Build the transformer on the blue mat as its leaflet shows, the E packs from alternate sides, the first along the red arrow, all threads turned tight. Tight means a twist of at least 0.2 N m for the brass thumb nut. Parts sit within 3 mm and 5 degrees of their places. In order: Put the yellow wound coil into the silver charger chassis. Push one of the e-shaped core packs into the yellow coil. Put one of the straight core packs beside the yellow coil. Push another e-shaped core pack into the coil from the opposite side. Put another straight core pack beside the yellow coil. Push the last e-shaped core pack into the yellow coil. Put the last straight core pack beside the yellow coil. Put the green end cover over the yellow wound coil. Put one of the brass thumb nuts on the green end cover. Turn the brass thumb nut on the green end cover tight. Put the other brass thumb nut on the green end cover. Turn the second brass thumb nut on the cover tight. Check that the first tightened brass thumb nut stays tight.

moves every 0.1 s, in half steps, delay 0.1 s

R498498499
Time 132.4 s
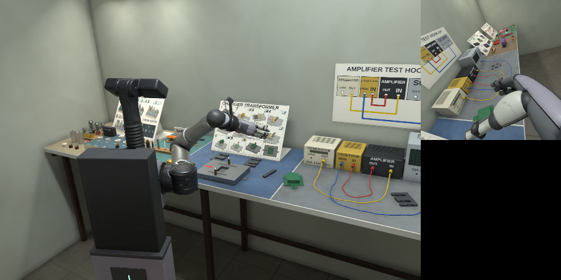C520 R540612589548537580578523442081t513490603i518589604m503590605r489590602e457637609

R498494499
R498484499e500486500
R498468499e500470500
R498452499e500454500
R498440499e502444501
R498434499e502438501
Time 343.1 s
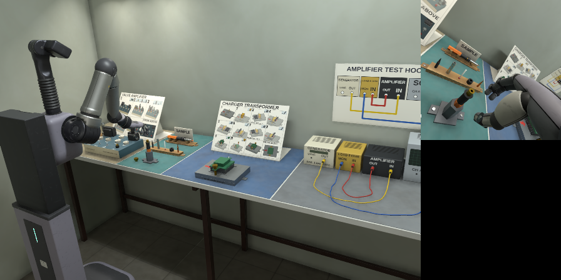C520 R398647686511596524582477552034t512515605i520562605m506563606r491533555e385548624

R454498532498452493500e552524492
R454500532498450493500
R457506531498450493500
R458528532498454493500
R463554531498460493500
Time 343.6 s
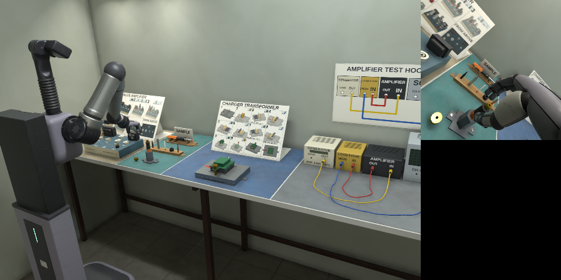C520 R388648693507596526556474579034t512515605i520562605m506563606r491533555e394552623

R472584524500472496500e548576567
R482602515499482497500e558596568
R491600507
R496584500
R498554499
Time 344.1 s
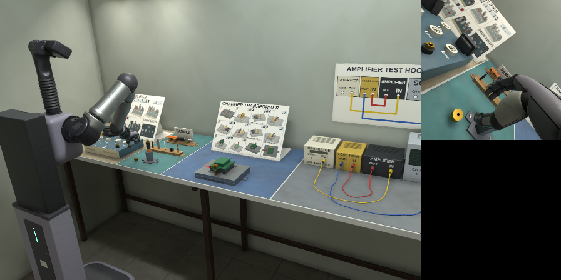C520 R384663697506596526542474587034t512515605i520562605m506563606r491533555e403566635

hold
hold
hold
hold
R499506504494500500500
R497514509486498503500
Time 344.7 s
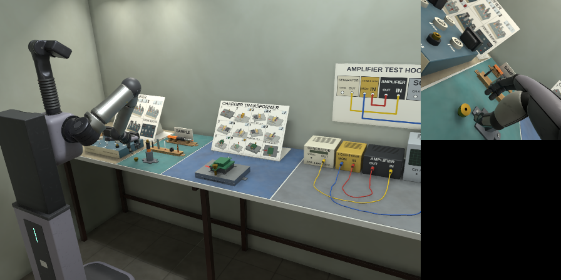C520 R384670697506596526542474587034t512515605i520562605m506563606r491533555e405573639

R496524516475498506500
R496530518469498508500
R495532519467496507500
R494532517470496506500
R495532513477498504500
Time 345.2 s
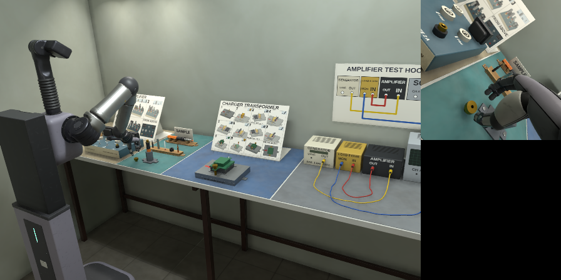C520 R383674699503599513541487590034t512515605i520562605m506563606r491533555e401572642

R497534509486498503500e477512528
R499536504493500502500
R497536501
R498526499
hold
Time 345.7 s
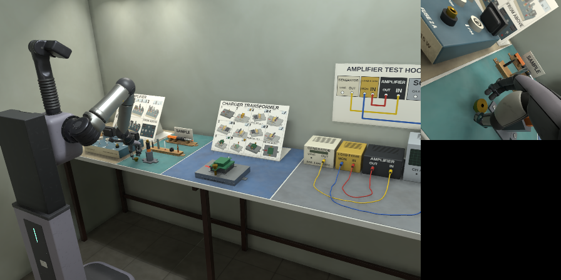C520 R383682701500600500540500592034t512515605i520562605m506563606r491533555e397574648

R498504499500500500500
R498500499
hold
Rt501506500i500495500m500494500
hold
Rt500506500i500495500m500494500
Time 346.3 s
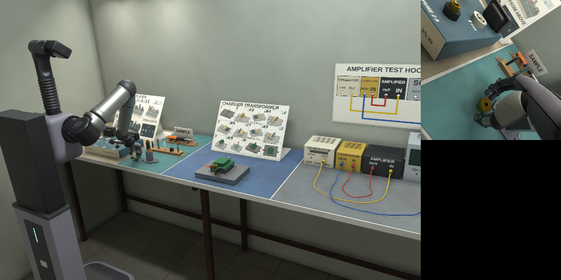C520 R383684701500600500540500592033t512516605i520562605m506562606r491533555e397576648

Rt500505500i500495500m500494500
Rt500505500i500495500m500494500
Rt500500499i500495500m500499499
Rt500500499i500495500
Rt500507498i499498499m500496498
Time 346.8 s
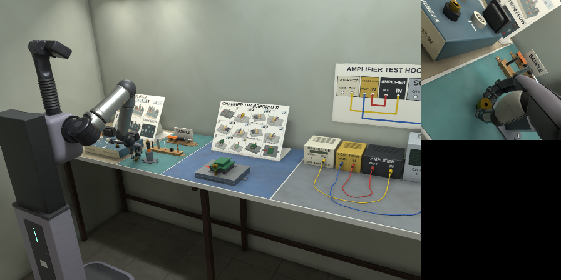C520 R383684701500600500540500592020t513521605i520554605m506555606r491533555e397576648

Rt501517496i499496498m499491497r500501498
Rt502522494i499493498m499489497r500500497
Ri499493498m499489496
Ri499492498r500500498
Rt501518494m500488495r500500498
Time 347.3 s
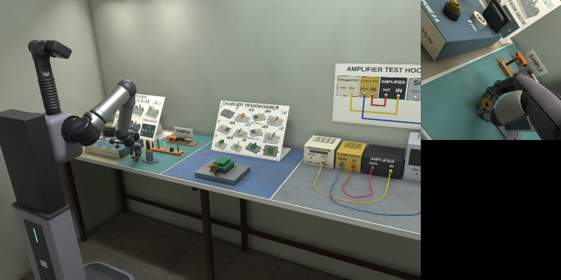C520 R383684701500600500540500592017t513524604i520552605m505555606r491534553e397576648

Rr500500498
hold
Rr500500498
hold
R498496499
R498488499r500501498
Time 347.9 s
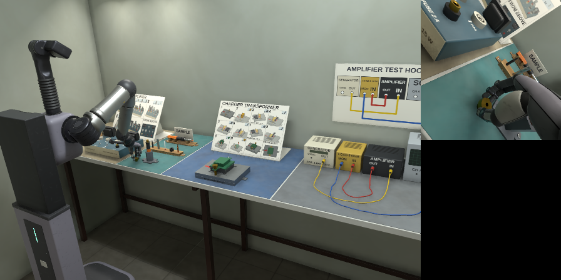C520 R383684701500600500540500592017t513524604i520552605m505555606r492534550e397576648

R498466499
R498440499
R500414500
R498396499r500501499e453410453
R498386499e437404447
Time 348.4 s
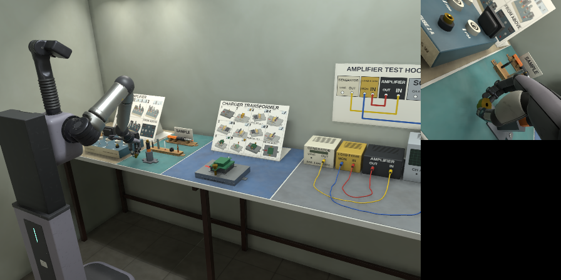C520 R383677701500600500540500592017t513524604i520552605m505555606r491535548e396569645

R499384497t501519494i498493497m499487494r500501499e422404441
R510386491t501521493i498491497m499486494e418412433
R525394479t502524491i498490496m499485493e419422430
R550416457t502525490m500485493e456440422
R574440438e499458416
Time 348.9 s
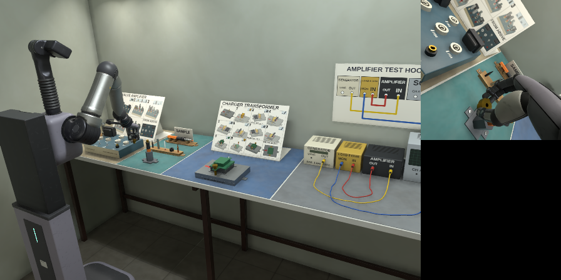C520 R384654700500600500540500592016t513524604i520551605m505554605r491536547e382551633

R593466421e540478410
R602482414500498500500e557490410
R604490410e559498411
R602492410
R602492410
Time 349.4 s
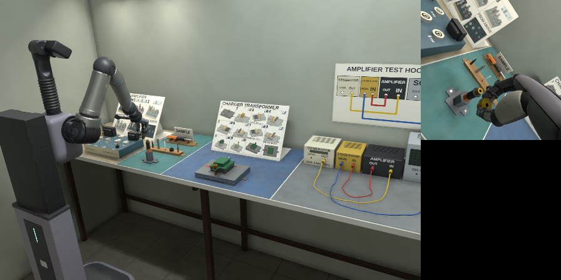C520 R402646685499600501539500592016t513524604i520551605m506554605r491536547e387546615

R598494413
R583496426
R566498441498500499500
R551500455
R546498462e492496497
